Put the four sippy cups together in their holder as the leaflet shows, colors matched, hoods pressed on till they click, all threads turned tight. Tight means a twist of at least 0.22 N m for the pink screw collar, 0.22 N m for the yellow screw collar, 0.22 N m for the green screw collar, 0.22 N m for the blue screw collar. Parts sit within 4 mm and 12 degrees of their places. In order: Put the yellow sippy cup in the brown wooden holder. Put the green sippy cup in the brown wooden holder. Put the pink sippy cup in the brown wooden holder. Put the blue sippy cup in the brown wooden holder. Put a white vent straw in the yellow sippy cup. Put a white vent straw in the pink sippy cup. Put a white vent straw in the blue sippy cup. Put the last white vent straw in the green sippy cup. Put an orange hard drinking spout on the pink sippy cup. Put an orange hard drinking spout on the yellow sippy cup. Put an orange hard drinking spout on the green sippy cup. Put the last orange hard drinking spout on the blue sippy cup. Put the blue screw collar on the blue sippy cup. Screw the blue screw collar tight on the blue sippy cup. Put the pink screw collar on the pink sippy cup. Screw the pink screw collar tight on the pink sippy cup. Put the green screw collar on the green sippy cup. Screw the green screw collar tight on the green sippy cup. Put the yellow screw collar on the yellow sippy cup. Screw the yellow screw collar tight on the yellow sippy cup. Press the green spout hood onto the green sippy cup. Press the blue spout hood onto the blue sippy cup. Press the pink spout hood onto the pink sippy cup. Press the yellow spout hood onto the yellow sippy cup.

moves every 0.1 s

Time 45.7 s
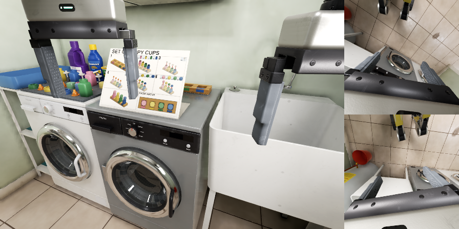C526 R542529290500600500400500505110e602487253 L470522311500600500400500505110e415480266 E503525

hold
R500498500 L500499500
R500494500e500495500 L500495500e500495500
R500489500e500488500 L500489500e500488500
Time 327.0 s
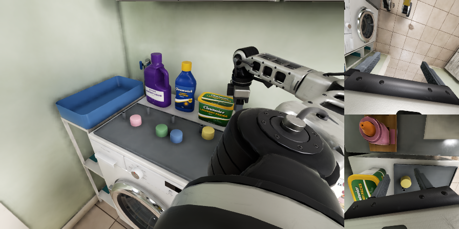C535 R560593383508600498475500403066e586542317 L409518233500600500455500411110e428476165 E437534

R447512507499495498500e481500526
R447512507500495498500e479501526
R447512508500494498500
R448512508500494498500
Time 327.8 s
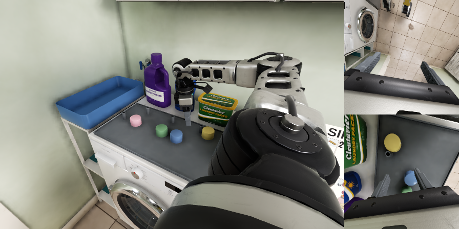C535 R518604389515599498490500400066e561537341 L409519233500600500455500411110e428476164 E437534

R448512507500495498500
R448511507500495498500
R451511507500495498500
R463509505500496499500
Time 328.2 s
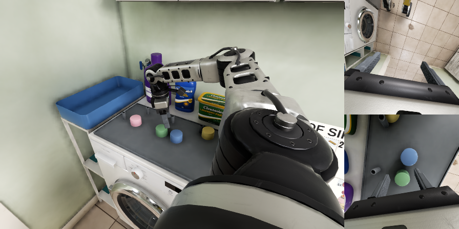C535 R496609392519598499498500400066e540535349 L409519233500600500455500411110e428476164 E437534

R476506503500497500500
R488503502e487498503
R495501501e493497502
R498500501501500500500
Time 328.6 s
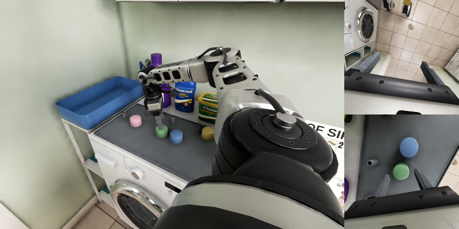C535 R489611393519598499500499400066e532535351 L409519233500600500455500411110e428476164 E437534

hold
hold
hold
hold
R501506501
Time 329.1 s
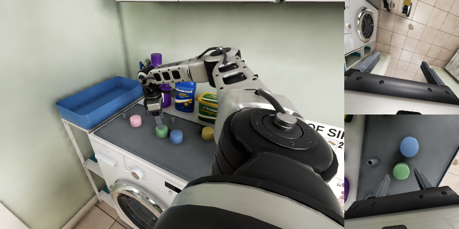C535 R489611393519598500500500400066e532535351 L409519233500600500455500411110e428477164 E437534

R501512502
R500520502
R500524501
R500522500
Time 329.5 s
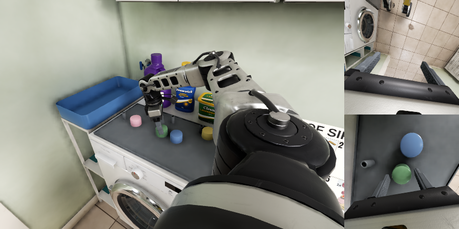C535 R489620394519598500500500400066e530537351 L409519233500600500455500411110e428476164 E437534

R500517500
R500509500
R500503500
hold
hold
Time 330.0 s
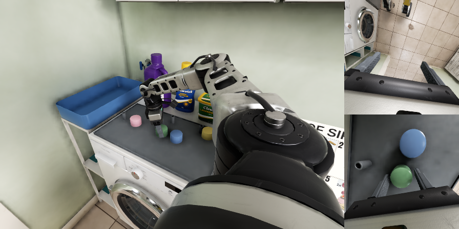C535 R489623394519598500500500400066e528539351 L409519233500600500455500411110e428477164 E437534

R500500500500500500474
hold
hold
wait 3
R501487500
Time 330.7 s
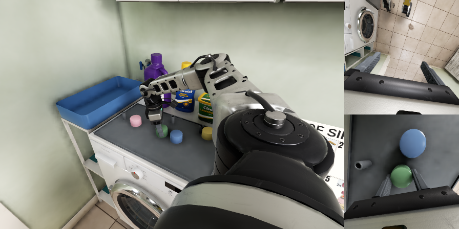C535 R489623394519598500500500400053e528539351 L409519233500600500455500411110e428476164 E437534

R504474499
R517468496
R533470494
R545476493
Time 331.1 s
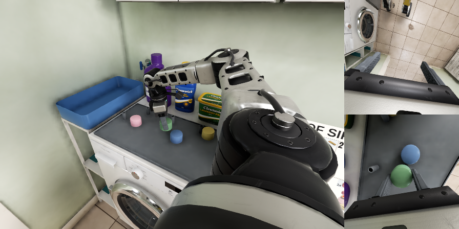C535 R494613393519598501501500400053e540535350 L409519233500600500455500411110e428477164 E437534

R550482491
R552486490e547506480
R553487490e545509477
R553487491e541512475
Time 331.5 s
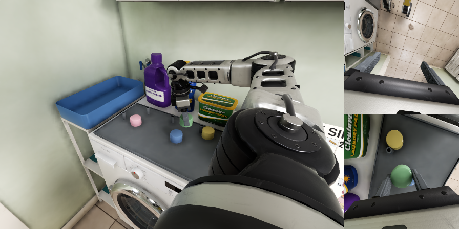C535 R518604389519598500500500400053e561537341 L409518233500600500455500411110e428476165 E437534

R553487491
R553488490
R553487490
R552487490e528506470
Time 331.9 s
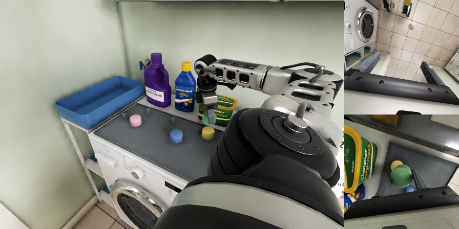C535 R541598385519598500500500400053e576540329 L409518233500600500455500411110e428476165 E437534

R552487491e524506471
R553487491e521503472
R553487491e519501472
R553487491500500499500e516498475
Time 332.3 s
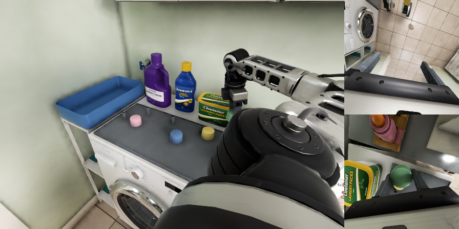C535 R564592381518598500500500400053e586542316 L409519233500600500455500411110e428476164 E437534

R553487491e514496476
R553488490e512497477
R553490490e510498479
R553492491
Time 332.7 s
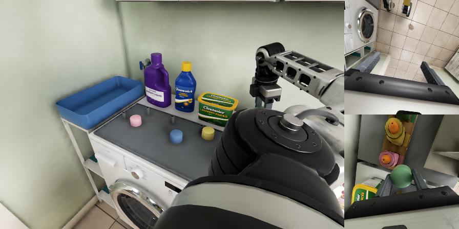C535 R584588377519598500501500400053e591541306 L409519233500600500455500411110e428476165 E437534

R554493491
R554495490
R554497490e503498491
R553499491 Le500500500
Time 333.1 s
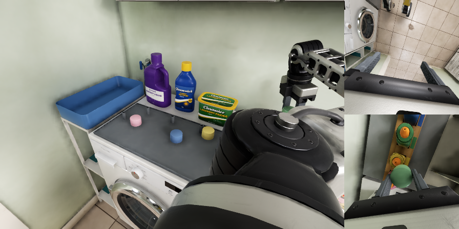C535 R607585373519598500501500400053e594539301 L409519233500600500455500411110e428476164 E437534

R550500491
R539500493
R525499496
R512500499
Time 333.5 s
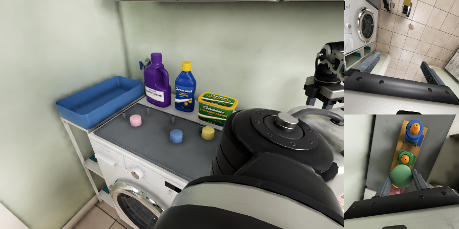C535 R627585369519598500500500400053e594538301 L409518233500600500455500411110e428476165 E437534

R505500500
R502500500
hold
hold
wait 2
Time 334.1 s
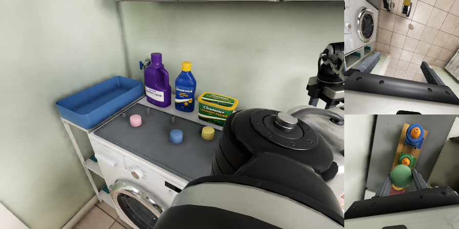C535 R628585369519598500500500400053e594538302 L409518233500600500455500411110e428476165 E437534

R508501495
R516503490
R517510488
R513516491
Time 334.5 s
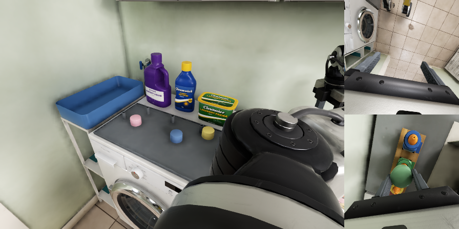C535 R633587366519598500500500400053e594538300 L409518233500600500455500411110e428476165 E437534

R507518496
R502516499
R500513500
R500510500
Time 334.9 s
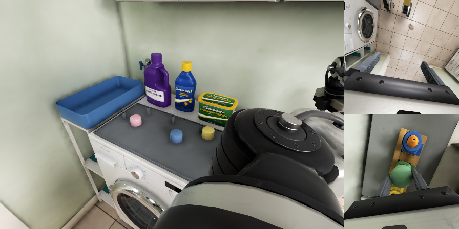C535 R635594365519598500501500400053e594541299 L409518233500600500455500411110e428476164 E437534

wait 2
R500500500
hold
R500501500
R500504500
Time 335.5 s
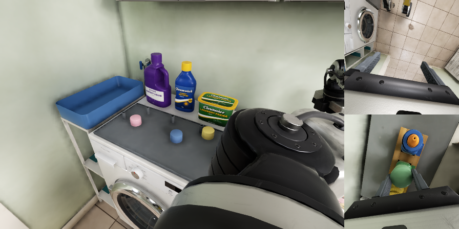C535 R635595365519598500500500400053e594542299 L409518233500600500455500411110e428476165 E437534

R500507500
R500508500
R500511500
hold
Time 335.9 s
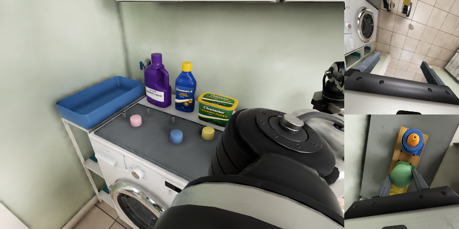C535 R635596365520598500501500400053e594543300 L409519233500600500455500411110e429476165 E437534

hold
hold
R500506500
R500502500
hold
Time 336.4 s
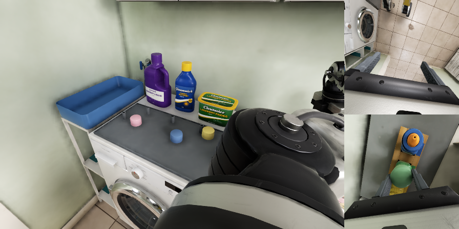C535 R635596365519598500501500400053e594542300 L409518233500600500455500411110e428476165 E437534

hold
hold
R500500500
hold
hold
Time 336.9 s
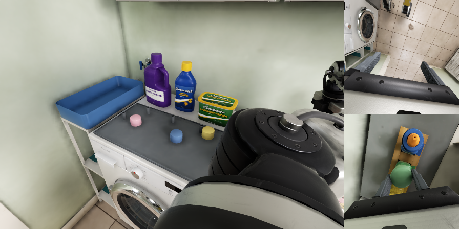C535 R635596365519598500500500400053e594542299 L409518233500600500455500411110e428476164 E437534

hold
R500500500500500500513
hold
hold
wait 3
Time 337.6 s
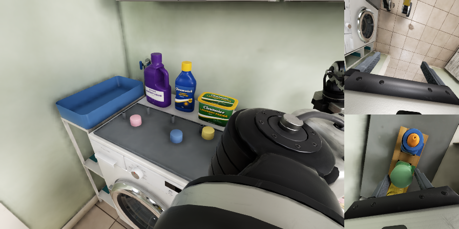C535 R635596365519598500500500400066e594542299 L409518233500600500455500411110e428476165 E437534

R500488500
R497477501
R485473502501499500500
R472477504500498500500
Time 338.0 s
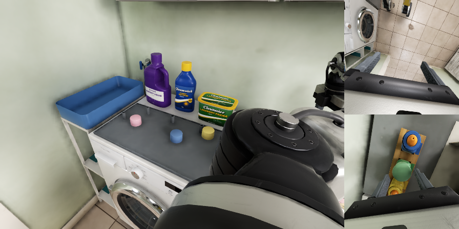C535 R632588365519598501501500400066e595538298 L409518233500600500455500411110e428476165 E437534

R459489506500497500500
R449501508500497500500e501507494
R445507509500497500500
R444507509500497501500
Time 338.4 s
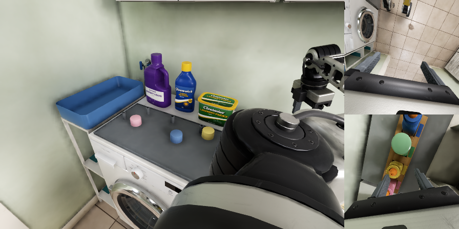C535 R612587368520598502505501400066e595540296 L409519233500600500455500411110e428476164 E437534

R444508509499497501500
R444509509499497501500e496506512
R444511509500497501500e495508514
R445511509500497501500e493509518
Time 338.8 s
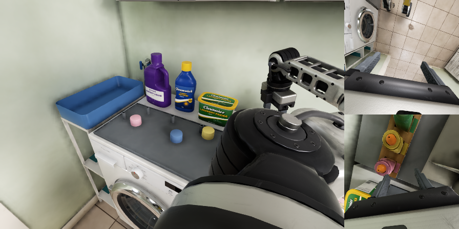C535 R588590372519598502510500400066e594541300 L409518233500600500455500411110e428476165 E437534

R446512508500497500500e491506522
R446513508500497500500e489504525
R446513508500496501500e488503525
R445513509500496501500e485503528
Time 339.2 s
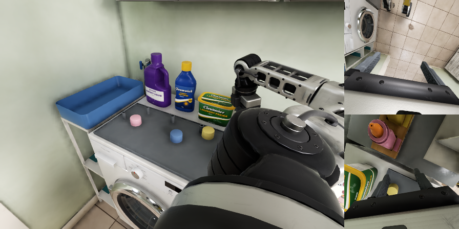C535 R565596375519598503515500401066e589543310 L409518233500600500455500411110e428476165 E437534

R445513509500497500500e481501532
R446513509500497500500e479499532
R446513508500497501500e477496532
R446513508500497501500e473494533
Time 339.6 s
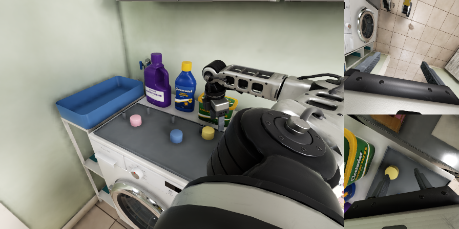C535 R541601379519598504519501402066e580543324 L409518233500600500455500411110e428476165 E437534

R446513508500497500500e469494533
R446513509500497500500e464492533
R446513508500497501500
R450512508500497501500
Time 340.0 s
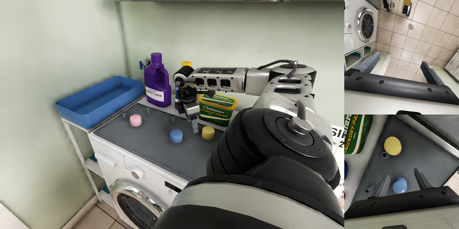C535 R521606382519598505523500403066e565539338 L409518233500600500455500411110e428476165 E437534

R462509506500497501500
R475506504
R487503502500499500500
R494501501
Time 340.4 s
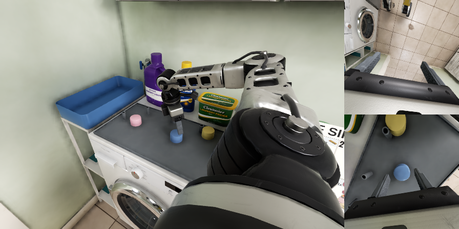C535 R506610385519598505526500403066e554536345 L409518233500600500455500411110e428476165 E437534

R497500500
hold
hold
hold
hold
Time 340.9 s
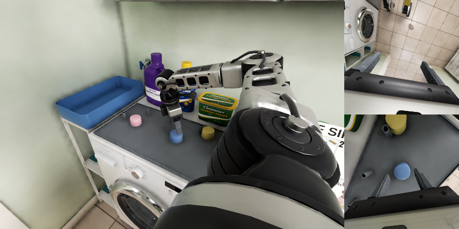C535 R505610385519598505526500404066e554536345 L409518233500600500455500411110e428476165 E437534

R501508500
R501516500
R500522500
R500524500
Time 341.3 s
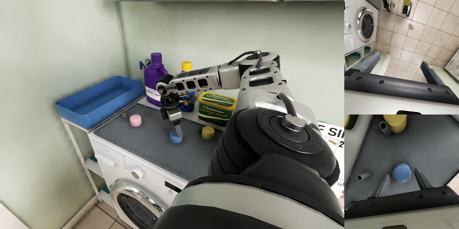C535 R506616385519598505526500404066e552536346 L409518233500600500455500411110e428476165 E437534

R500520499
R500514500
R500508500
hold
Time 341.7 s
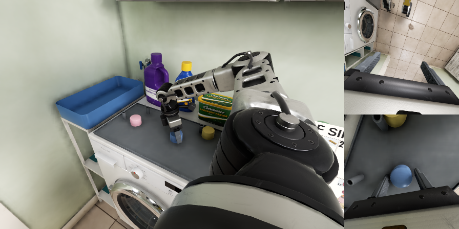C535 R505623384519598505526500404066e549536347 L409518233500600500455500411110e428476165 E437534

hold
hold
R500499500500500501474
hold
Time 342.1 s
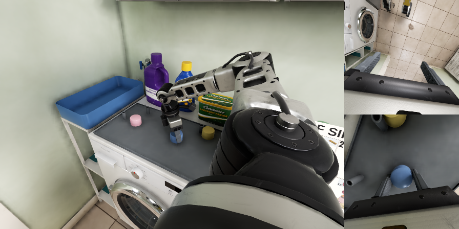C535 R506623384518598505526500404054e550536346 L409518233500600500455500411110e428476165 E437534

R500500500500500500500
hold
hold
R500500500
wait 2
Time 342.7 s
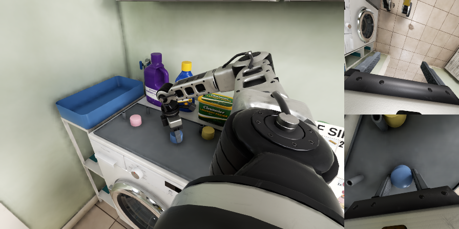C535 R506623384518598505526500404053e550536347 L409518233500600500455500411110e428476165 E437534

R503487500
R509475499500499500500
R525473497
R540477496500498500500
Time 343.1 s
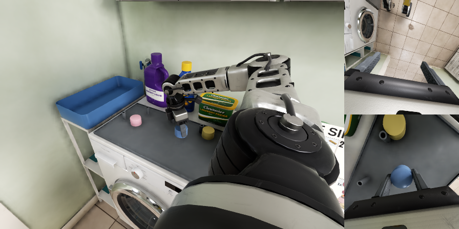C535 R513613384518598506528500404053e557537343 L409518233500600500455500411110e429476165 E437534

R550481496500497500500e543511472
R553484496500497499500
R554485495499497499500
R555485495
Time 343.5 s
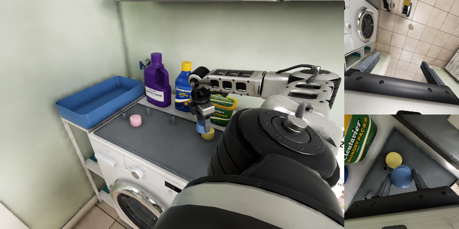C535 R533607382518598506532500405053e575541330 L409518233500600500455500411110e428476165 E437534

R554485495500498500500e529505467
R554485496500497500500e526505466
R553485495500497500500e522502468
R553485494500497499500e519497470
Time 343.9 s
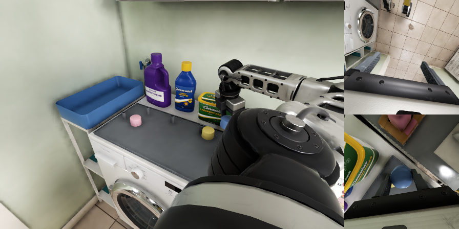C535 R559599380517598507536500407053e586542316 L409518233500600500455500411110e428476165 E437534

R553485492500497499500e516496472
R553484491e514497472
R553484489500498500500e512496473
R553485487500497500500e511495472
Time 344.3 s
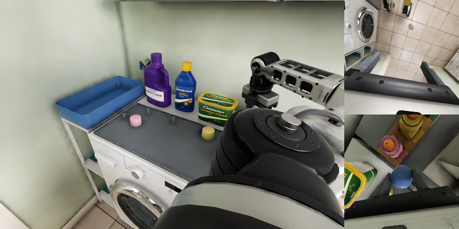C535 R582593375517598507539500408053e592541304 L409518233500600500455500411110e428476165 E437534

R552485485500497499500e509496474
R551485484500497499500
R551485483500497500500
R550486484500497500500e504502481
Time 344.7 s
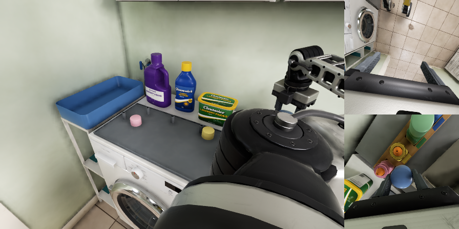C535 R601587369517598508543500410053e596538293 L409519233500600500455500411110e428476164 E437534

R541490487501498499500e499530491
R532495489500499499500e495540499
R527498491500499499500e494531503
R529498490e496518503
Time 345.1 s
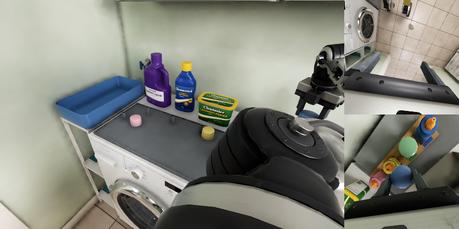C535 R618584364517598509546501411053e595550291 L409518233500600500455500411110e428476164 E437534

R538499486500498500500e498510502
R548500483500497500500e500501500
R552502483500497499500e501495502
R549502484500498499500e501491504
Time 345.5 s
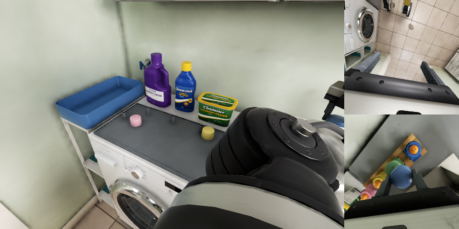C535 R638584357516598509549501413053e594552292 L409518233500600500455500411110e428476165 E437534

R536502488500498499500
R523501493
R513500497
R506499499
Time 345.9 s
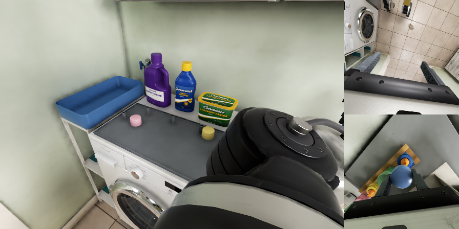C535 R647585354516598510550500414053e595548293 L409518233500600500455500411110e428476164 E437534

hold
R500500500
hold
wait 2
R510501500
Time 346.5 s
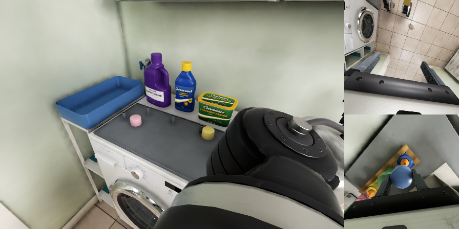C535 R647585354517598510550500413053e595548293 L409518233500600500455500411110e428476165 E437534

R518504500
R518511501
R513517501
R507518500
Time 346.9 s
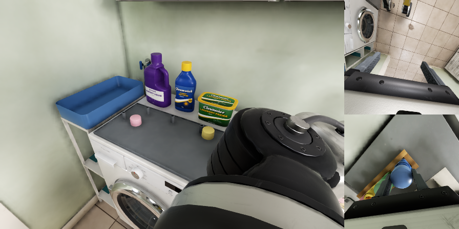C535 R654589354516598510550500413053e594545299 L409518233500600500455500411110e428476164 E437534

R502515500
R500512500
R500509500
hold
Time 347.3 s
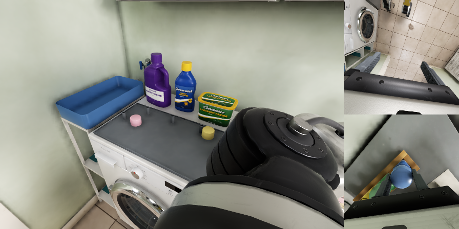C535 R655595354517598510550500413053e593548299 L409518233500600500455500411110e428476165 E437534

hold
hold
R500504500
R500508500
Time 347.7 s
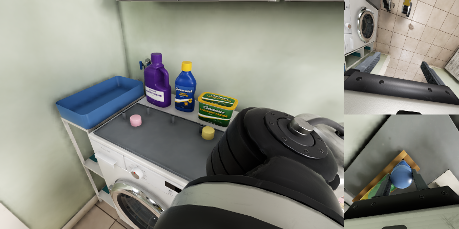C535 R655596354517598510550500413053e593548299 L409518233500600500455500411110e428476165 E437534

R500509500
R500510500
hold
R500510500499500501500
